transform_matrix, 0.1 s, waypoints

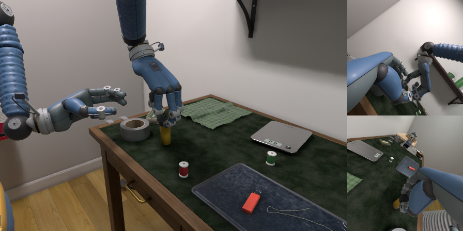R 706 -16 109, 0 0 -100, -19 -98 0, 33, tips 26 45 197, 42 104 199, 11 105 199, -18 65 99. L 579 99 170, 51 -86 2, -86 -50 -12, 65, tips 27 -30 198, 42 -121 200, 11 -121 199, -18 -65 106. Camera 94 -585 482, 69 60 -40, 65 -76 0
right matrix: 0.981 -0.192 0.002 0.706 -0.192 -0.981 0.000 -0.016 0.002 0.000 -1.000 0.109; gripper: 0.033; thumb: 0.026 0.045 0.197; index: 0.042 0.104 0.199; middle: 0.011 0.105 0.199; ring: -0.018 0.065 0.099
left matrix: -0.111 -0.856 0.505 0.579 -0.042 -0.504 -0.863 0.099 0.993 -0.117 0.020 0.170; gripper: 0.065; thumb: 0.027 -0.030 0.198; index: 0.042 -0.121 0.200; middle: 0.011 -0.121 0.199; ring: -0.018 -0.065 0.106

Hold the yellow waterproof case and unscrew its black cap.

right matrix: 0.953 -0.302 0.005 0.702 -0.302 -0.953 0.011 -0.018 0.002 -0.012 -1.000 0.159; gripper: 0.019; thumb: 0.028 0.070 0.191; index: 0.040 0.092 0.196; middle: 0.010 0.093 0.195; ring: -0.018 0.066 0.094
left matrix: -0.110 -0.856 0.505 0.578 -0.041 -0.503 -0.863 0.099 0.993 -0.116 0.020 0.170; thumb: 0.027 -0.029 0.198; index: 0.042 -0.121 0.199; middle: 0.011 -0.120 0.199
